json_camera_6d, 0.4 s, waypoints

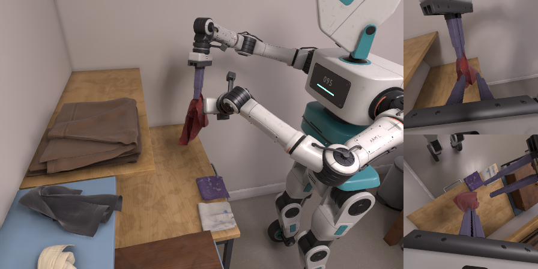R -17 -155 1042, -10 94 34, -39 27 -88, 2. L 30 -88 981, -27 4 96, 96 -4 27, 32. Base. Camera 1575, 3 -83 -55
{"right": {"position": [-0.017, -0.155, 1.042], "rotation": [0.914, 0.217, -0.343, -0.395, 0.274, -0.877], "gripper": 0.002}, "left": {"position": [0.030, -0.088, 0.981], "rotation": [-0.046, -0.999, 0.024, 0.962, -0.038, 0.271], "gripper": 0.032}, "base": [0.000, 0.000, 0.000]}

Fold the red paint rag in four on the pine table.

{"right": {"position": [-0.019, -0.153, 1.041], "rotation": [0.971, 0.125, -0.203, -0.233, 0.309, -0.922], "gripper": 0.000}, "left": {"position": [0.028, -0.093, 0.994], "rotation": [-0.060, -0.998, 0.010, 0.964, -0.055, 0.261], "gripper": 0.032}, "base": [0.000, 0.000, 0.000]}
